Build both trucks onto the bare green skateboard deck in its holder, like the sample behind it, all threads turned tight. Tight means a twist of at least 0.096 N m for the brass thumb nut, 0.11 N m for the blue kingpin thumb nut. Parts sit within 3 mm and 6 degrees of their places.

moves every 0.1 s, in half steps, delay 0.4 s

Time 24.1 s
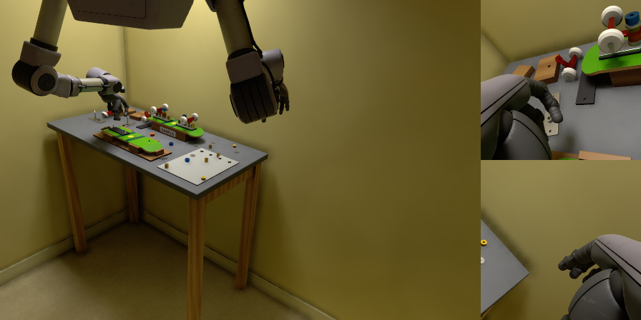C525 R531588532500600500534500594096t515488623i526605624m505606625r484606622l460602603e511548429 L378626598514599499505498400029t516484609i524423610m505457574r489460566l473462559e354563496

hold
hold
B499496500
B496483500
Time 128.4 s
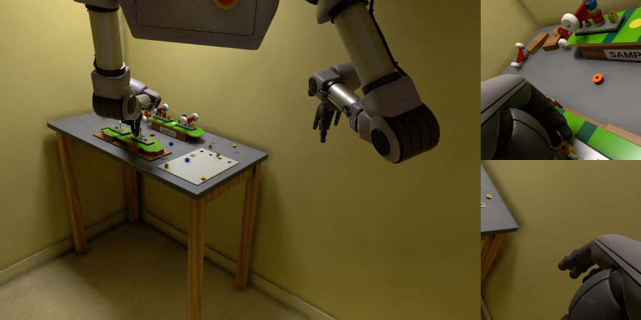C525 R570588496500600500509500600096t515488623i526605624m505606625r484606622l460602603e577548391 L403627566500600500541500409014t515468624i522439626m505439626r489460566l473462559e421566463

L496500497500608500500t501487495i500506497m500506497r500500497l500500497
L498500498500612500500t501484495i499509497m500507497
L498500500500614498500r500500497l500500497
L498498500500616498500r500500497
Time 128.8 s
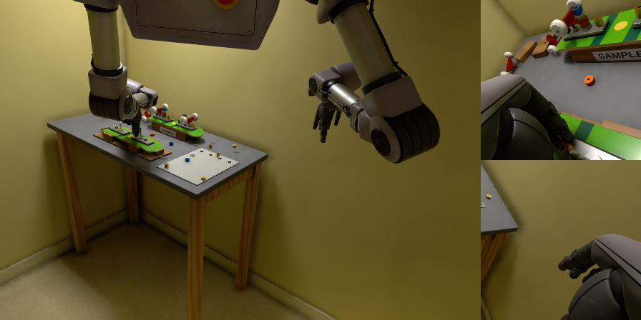C525 R571588496500600500509500600096t515488623i526605624m505606625r484606622l460602603e577548391 L403627566500600499522499402007t515466625i521444626m505443625r489460566l473462559e419566463

L498498500500614498500l500500498
L498500502500608498500r500500497l500500498
L498500502498596498500
L500498500498560500500m500505498r500499497l500499498
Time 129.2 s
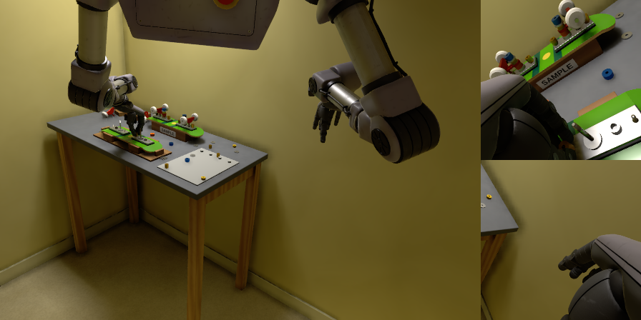C525 R570588496500600500509500600096t515488623i526605624m505606625r484606622l460602603e577548391 L403627565499600500446499416005t516464624i521444626m505445625r489460562l473462556e404562467

L500498500498526500500
hold
Lt499490496i499507497m500503498r500499499l500499499
Lt499493498i500505498m500503499
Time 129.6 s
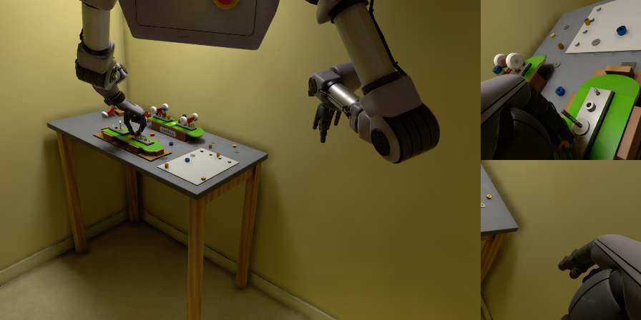C525 R570588496500600500509500600096t515488623i526605624m505606625r484606622l460602603e577548391 L402627565500600500404500473005t516464624i521444626m505445625r488460558l473462553e402548492

Lt500497499i500502499m500501499
L500500500500492500500t501500500i500499500m500501500r500501501l500501501
L500500502500460500500t501500500m500499500
L500500500500426500500t500501500i500499500
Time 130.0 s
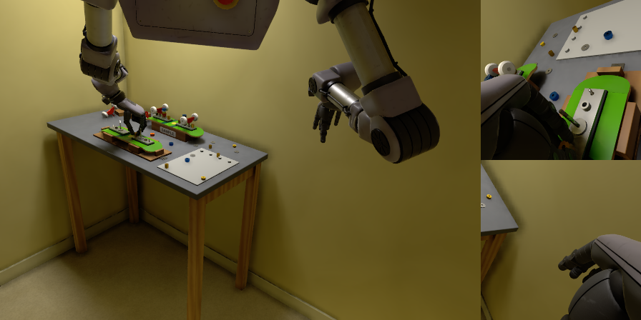C525 R570588496500600500509500600096t515488623i526605624m505606625r484606622l460602603e577548391 L402627565500600500403500476005t515464624i521444626m505444625r488458557l473461552e402547493

L500500498500402500500m500499500
L502500500502390500500t500503500i500498500m500497500
L502500500502384500500i500497500m500496500
L504500501502384500500i500497500
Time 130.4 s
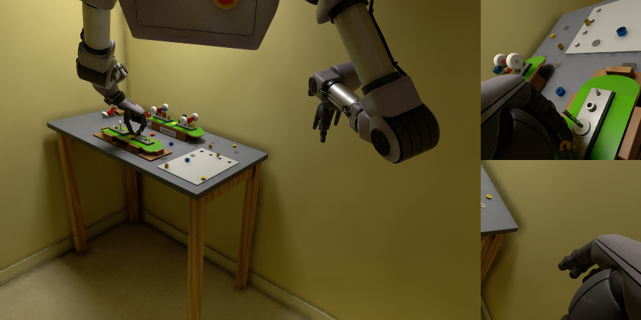C525 R570588496500600500509500600096t515488623i526605624m505606625r484606622l460602603e577548391 L402627565500600499413499451009t516466624i521441626m505443625r488459557l473462553e401553483

L502500502502384500500t499500500i500497500m500498500r500501503l500500503
L502498502502384502500i500499500r500501506l500501505
L502500502502392502500r500501506l500501505
L504500503502432502500r500500505
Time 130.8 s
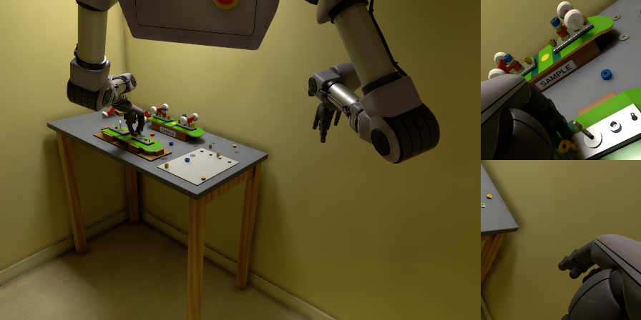C525 R570588496500600500509500600096t515488623i526605624m505606625r484606622l460602603e577548391 L402627565500600499472499404015t516469624i522438626m505439625r488459557l473462553e407563465

L502500502502470502500l500500502
hold
hold
hold
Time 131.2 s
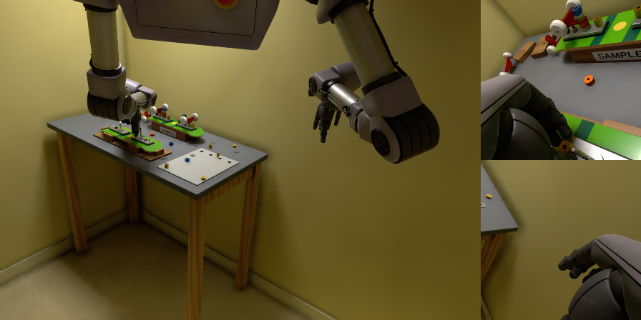C525 R571588496500600500509500600096t515488623i526605624m505606625r484606622l460602603e577548391 L403627566501600500539500408016t515468624i522437626m505438625r489460564l473463558e420566463

hold
Lt500496500i500505500m500504500
Lt500495500i499507500m500505500
L500500500498502500500t500495500i499507499m500505500
L500500500500510500500t500500499i499508499m500506500
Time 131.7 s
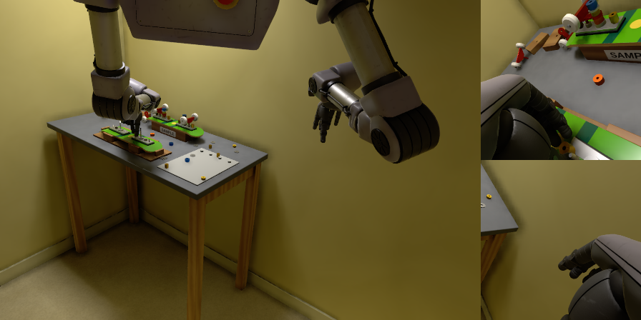C525 R570588496500600500509500600096t515488623i526605624m505606625r484606622l460602603e577548391 L403627566500600500542500409016t515468624i522437626m505438625r489460565l473463559e421566463

L498502500500546500500t500496499i500504499m500502499
L498502498500584500500t501489497i500505498m500503498r500500499l500500499
L496502497500606500500t502483495i500506497m500505497r500500497l500500497
L496500497500610500500t502482494i499508497m500506497
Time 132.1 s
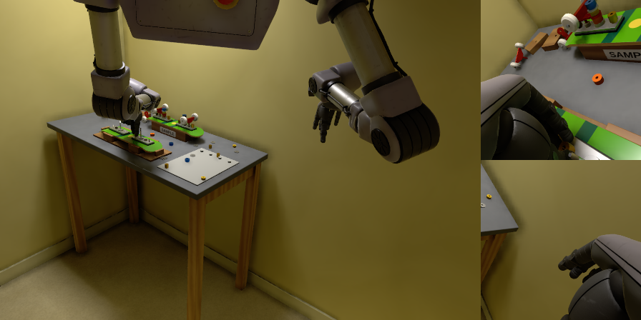C525 R570588496500600500509500600096t515488623i526605624m505606625r484606622l460602603e577548391 L403627566500600500541500409008t515466625i521443626m505442626r489460565l473463559e421566463

L498500500500616500500t501484494r500500497l500500497
L498500500500618500500r500500497
L498500500500614498500l500500498
L496500501498606498500r500500497l500500498
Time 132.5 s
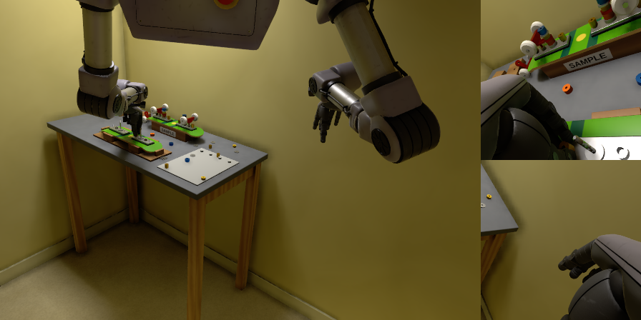C525 R570588496500600500509500600096t515488623i526605624m505606625r484606622l460602603e577548391 L403627565500600500484500401005t515464624i521444626m505444625r489460563l473463557e412565463

L498500502498594498500
L498498500498562498500i499510496r500499497l500499498
L500498500
hold
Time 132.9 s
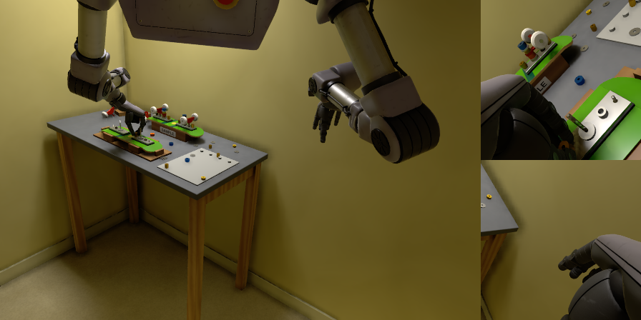C525 R570588496500600500509500600096t515488623i526605624m505606625r484606622l460602603e577548391 L402627565499600500418499443005t515464624i521444626m505444625r489460560l473463555e401557476

L500500500500500502500r500499499l500499499
hold
hold
Lt500489497i499507498m500504498r500499500l500499499
